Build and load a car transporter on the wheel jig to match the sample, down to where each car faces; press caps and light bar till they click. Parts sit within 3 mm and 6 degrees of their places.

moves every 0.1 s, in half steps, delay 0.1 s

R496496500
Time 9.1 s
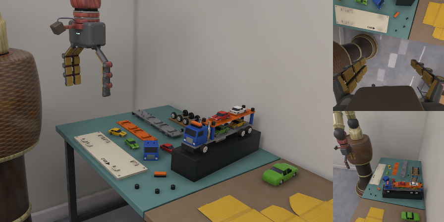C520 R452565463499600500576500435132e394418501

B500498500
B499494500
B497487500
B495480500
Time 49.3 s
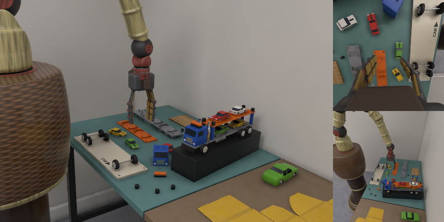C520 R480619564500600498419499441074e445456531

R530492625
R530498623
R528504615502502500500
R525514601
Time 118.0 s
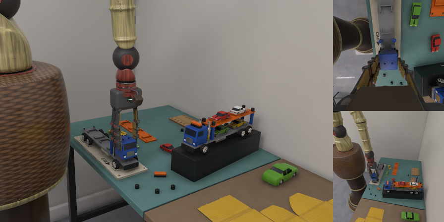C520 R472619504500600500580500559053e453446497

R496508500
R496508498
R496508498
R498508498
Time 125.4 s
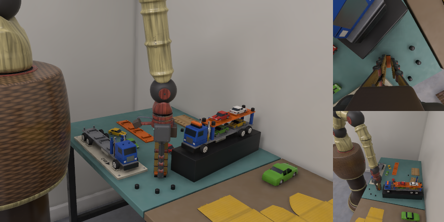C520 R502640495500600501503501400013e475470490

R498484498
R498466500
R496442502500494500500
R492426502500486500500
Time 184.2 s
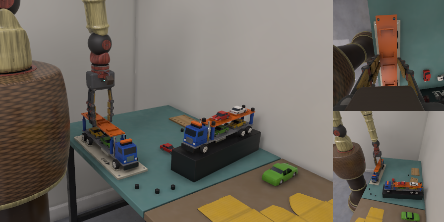C520 R444614541500600500580500559055e428443522

R500504496
R500506498
R500506498
R500506498
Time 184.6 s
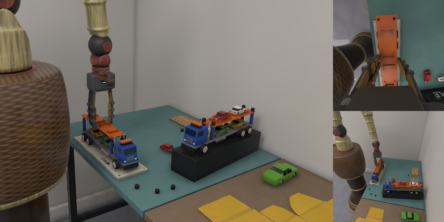C520 R444616541500600500580500559055e429445523

R500506498
R500506498
R500506496
R500506498
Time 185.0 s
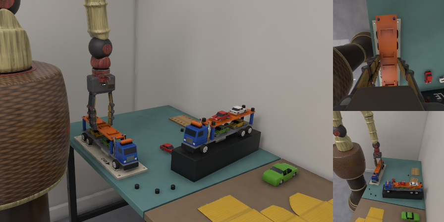C520 R444618541500600500580500559055e430446524

R500504498
hold
hold
hold
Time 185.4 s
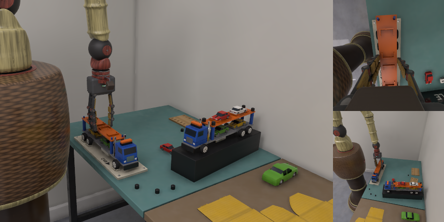C520 R444619541500600500580500559055e430447524

R500498498
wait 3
R500496498
hold
hold
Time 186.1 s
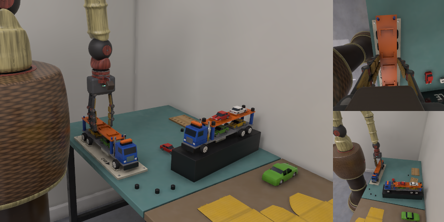C520 R444619541500600500580500559055e430447524

hold
R500498496500500500510
hold
hold
hold
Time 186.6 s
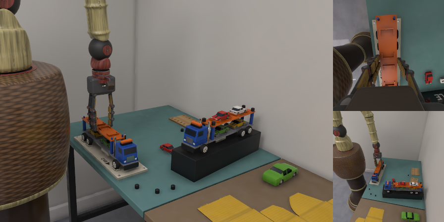C520 R444619541500600500580500559055e430447524

hold
hold
hold
R500490498
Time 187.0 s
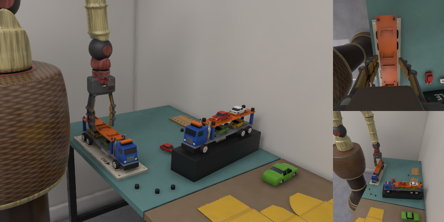C520 R444619541500600500580500559065e430447524

R500480498
R504468488
R513462474
R528462453
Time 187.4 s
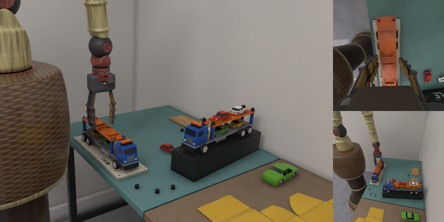C520 R445615540500600500580500559065e429444522

R540468433
R553478412500502500500
R563484398
R568488388500504500500
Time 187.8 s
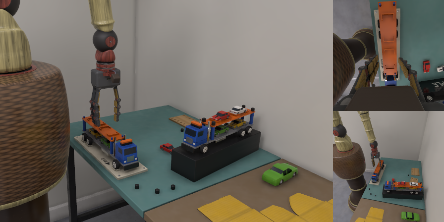C520 R452609528499600501581500559065e432439511

R568490386
R568494386498506498500
R568500386
R563508392496504498500
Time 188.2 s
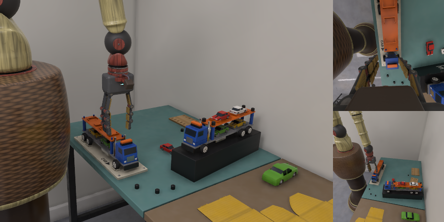C520 R466607506499600502582499557065e439438494

R557516402496504500500
R549526414496504500500
R542538425496504498500
R532552441
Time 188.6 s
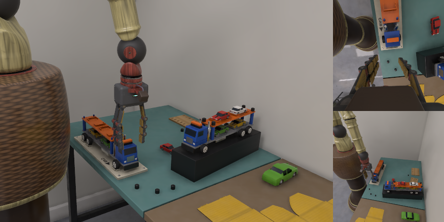C520 R478611486499600502584500555065e448442481

R523566457498502498500
R513572472
R504570488498502498500
R498556498
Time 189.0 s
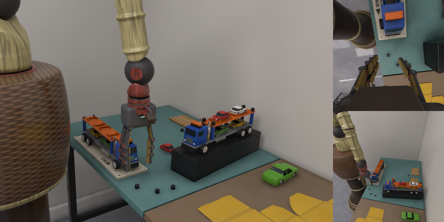C520 R484624476499600502585500553065e457454475

R496542500
R498522500
R496508500
R496500500
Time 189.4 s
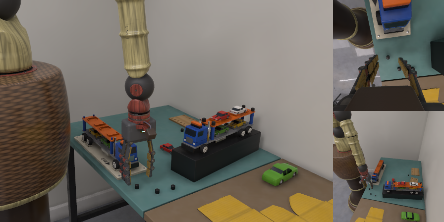C520 R485633476500600501585500553065e462462475

hold
hold
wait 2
R496496502
hold
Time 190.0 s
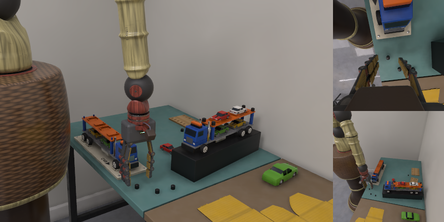C520 R484634476500600501585500553065e462462475

hold
hold
hold
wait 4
R496512502500500500465
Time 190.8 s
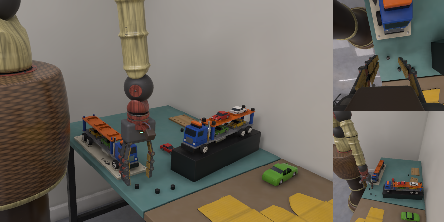C520 R484633476500600501585500553065e462462475

R494526502
R494534502
R498530502
R498518500
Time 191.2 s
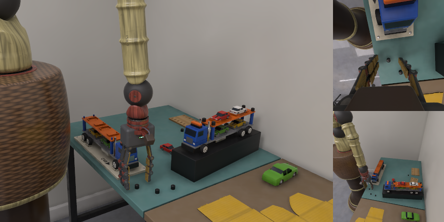C520 R484638476499600501585500553064e463467475

R496504500
hold
hold
hold
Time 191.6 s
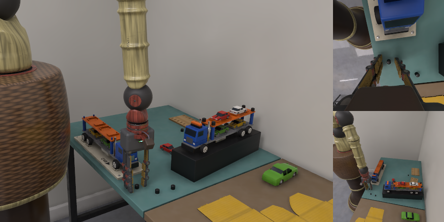C520 R483641476499600501585500553035e465469476

hold
R500498500500500500476
hold
hold
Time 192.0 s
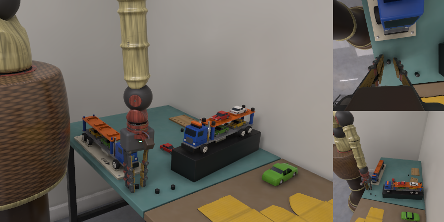C520 R483641476499600501585500553030e465469476

hold
R498498500
hold
hold
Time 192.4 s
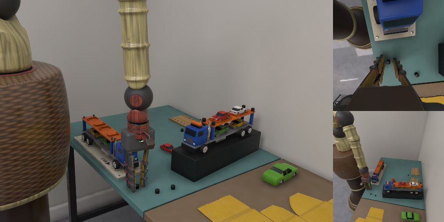C520 R484641476499600501585500553023e465469476

hold
hold
hold
R498494500
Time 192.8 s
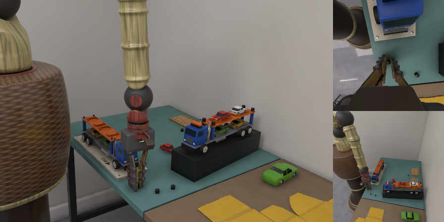C520 R484641476499600501585500553013e465469476

R498482500
R498466500
R496440502
R492422506500498500500
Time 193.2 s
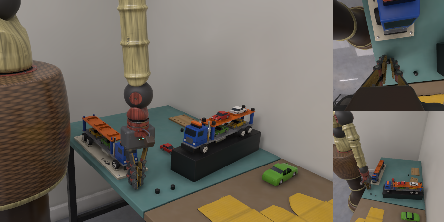C520 R484639476499600501585500553012e464466476

R485408518
R475406531500496500500
R462414551500494502500
R452428567502494502500
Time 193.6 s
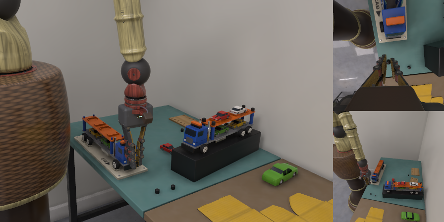C520 R481621480501600500584499554012e455450479

R441442584502494502500
R433454596502494502500e440462558
R429470598502494502500
R433486592502494500500
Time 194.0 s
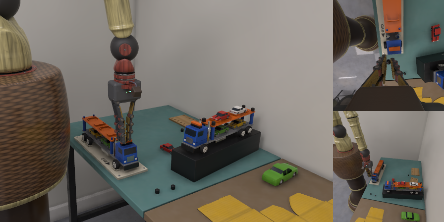C520 R470608496500600500582500557012e443438489

R446508574
R460524557502498502500
R477532533
R488530514
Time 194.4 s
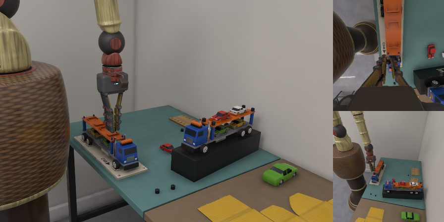C520 R459609512501600500580500560012e437438501

R494518502
hold
hold
hold
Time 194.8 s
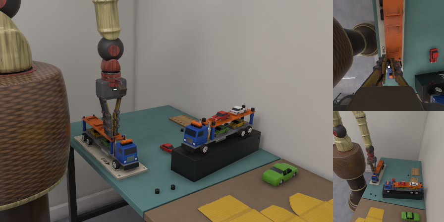C520 R458614514500600500580500560012e439442503

hold
hold
hold
hold
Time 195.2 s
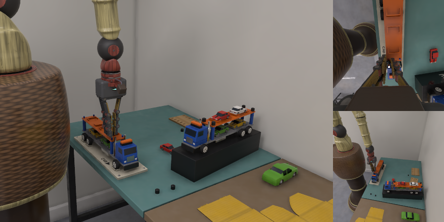C520 R458614514500600500580500560012e439442503

hold
hold
hold
R500498498
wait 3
R498498496
R498500496
R498502496
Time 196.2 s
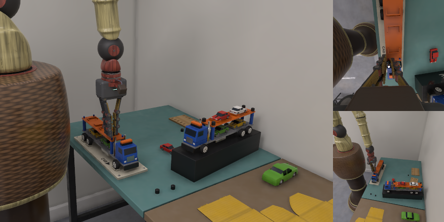C520 R458614514500600500580500560012e439442503

R498506498
R498508498
R498510498
R500510498
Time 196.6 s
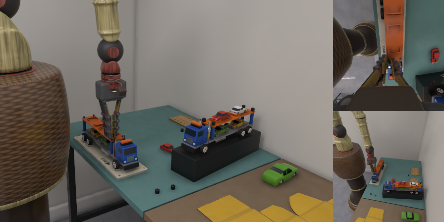C520 R458615513500600500580500560012e440444503

R498498498
hold
hold
hold
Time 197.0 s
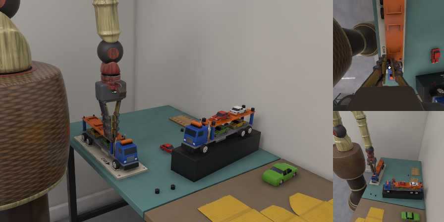C520 R458616513500600501580500560012e440444503

hold
R498496498
R498490498
R500484500
R500486500
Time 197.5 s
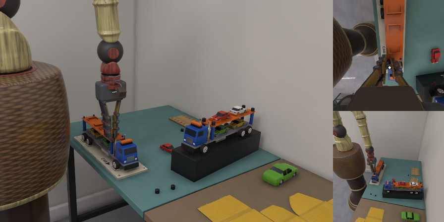C520 R458616513500600500580500560012e440444503

hold
hold
hold
hold
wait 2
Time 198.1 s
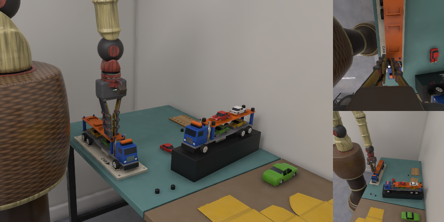C520 R458614513500600500580500560012e439442503

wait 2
R498498498
hold
R496502500
R498506500
R498508498
R500508498
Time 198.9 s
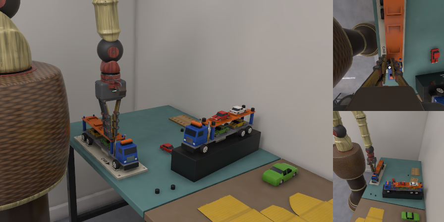C520 R458615514500600500580500560012e440443503

R498508498
R498498498
hold
hold
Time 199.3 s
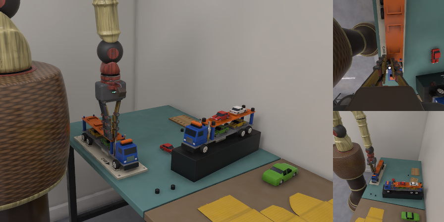C520 R458616513500600501580500560012e440444503

hold
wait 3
R498500498
R500502498
hold
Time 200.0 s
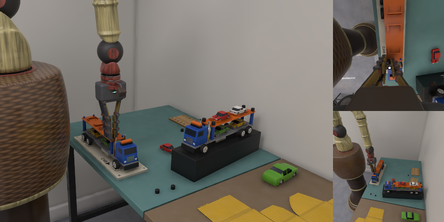C520 R458616513500600500580500560012e440444503

R498502500
hold
R498502498
R500504496
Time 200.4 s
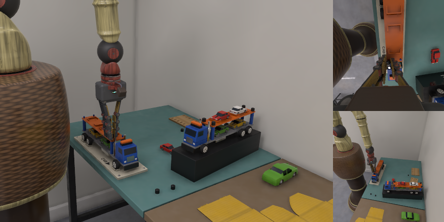C520 R458616514500600500580500560012e440444504

R500502496
R498502496
R496502496
R494502498
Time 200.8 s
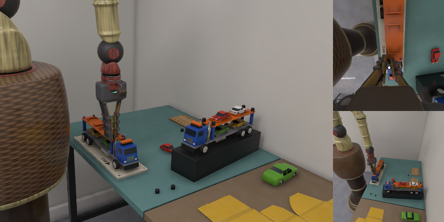C520 R458616513500600501580500560012e440444503

R496504500
hold
R498502500
R500502500
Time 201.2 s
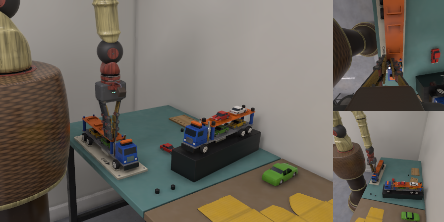C520 R458616513500600501580500560012e440444504

R502502500
R502502498
R500504496
R500502494
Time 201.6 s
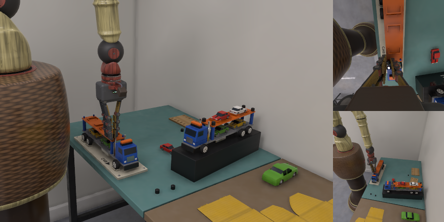C520 R458616514500600500580500560012e440444504

hold
hold
R498504494
R496502494
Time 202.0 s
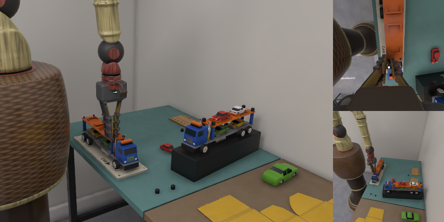C520 R458616513500600501580500560012e441444503

R494502494
R494502496
R494504498
R494502500
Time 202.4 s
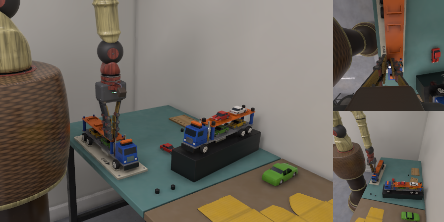C520 R458616513500600501580500560012e440444503

hold
R496504500
R496502500
R496502500
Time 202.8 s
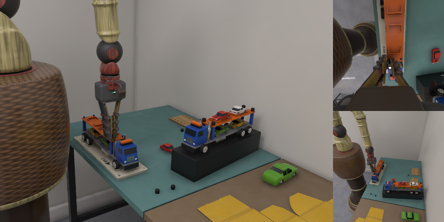C520 R458616513500600501580500560012e440444503

R498502500
R498504502
hold
R500502500
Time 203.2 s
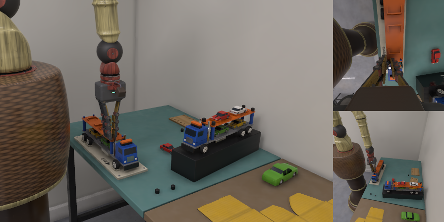C520 R458616514500600501580500560012e440444504

hold
R502502500
hold
R502504498
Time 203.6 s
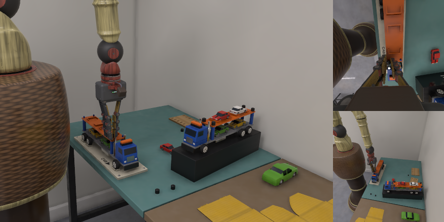C520 R458616514500600501580500560012e440444504

R502502496
hold
R500502496
R500504496
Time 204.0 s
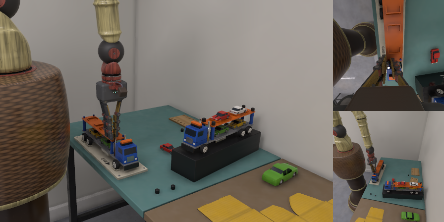C520 R458616514500600501580500560012e441444504

R500502496
R500502494
R498502494
R496504494
